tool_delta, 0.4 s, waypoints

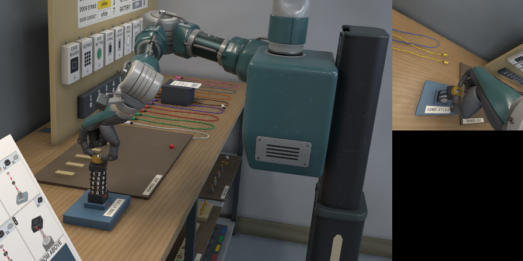R -189 471 1137, 1 100 -1, -84 1 54, 12, tips 17 27 107, 17 65 108, 6 45 62, -10 43 56, -22 42 51. Base. Camera 605, 2 32 95, 100 -6 0

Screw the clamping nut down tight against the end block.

R500501505500499460505t499496500i501503500m500500500r500500500l501500500 B500500500
